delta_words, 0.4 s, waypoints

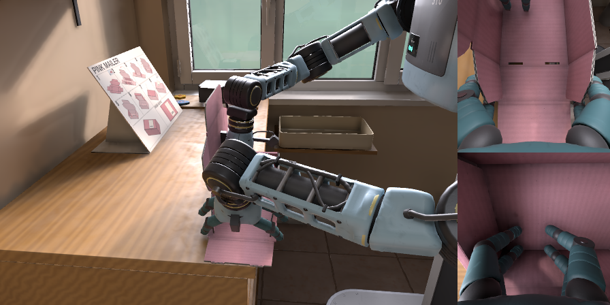R 9 422 769, -8 100 1, -14 0 -99, 35, tips 17 -26 131, 19 25 131, -19 26 131, -19 -26 131. L 15 419 574, 8 84 54, 99 1 -15, 112, tips 19 83 121, 19 -83 121, -19 -73 127, -19 74 127. Base. Camera 1181, -1 41 91, 100 3 0

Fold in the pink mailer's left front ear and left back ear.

R left 2 down 10 tipleft 1 open 4t499501500i500505501m500500500r500500500 L right 1 up 5 away 10 tipnear 3t500492505i500512506m500521508r500479508 B500500500
